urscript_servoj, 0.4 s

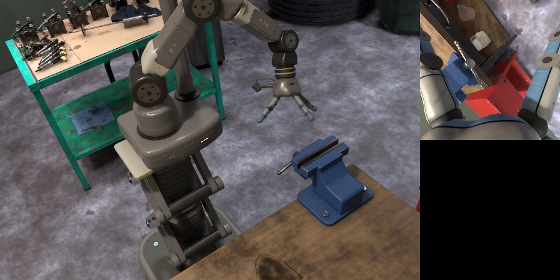R joints -68 35 100 -35 57 2, 262 313 996, 41 -27 -87, 7 96 -27, 126, tips 0 -103 102, 102 0 102, 0 102 102, -102 0 102. Torso joints 287. Camera 967 -279 1783, -67 31 -67, 53 84 -14
servoj([-1.1949, 0.6132, 1.7412, -0.6136, 0.9946, 0.0296])
rq_move(0)
set_thumb([0.000, -0.103, 0.102])
set_index([0.102, 0.000, 0.102])
set_middle([0.000, 0.102, 0.102])
set_ring([-0.102, 0.000, 0.102])
set_torso([0.287])

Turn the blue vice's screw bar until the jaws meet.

servoj([-1.1912, 0.6873, 1.7611, -0.7232, 0.9682, 0.1380])
set_thumb([0.000, -0.105, 0.099])
set_index([0.105, 0.000, 0.098])
set_middle([0.000, 0.105, 0.098])
set_ring([-0.105, 0.000, 0.098])
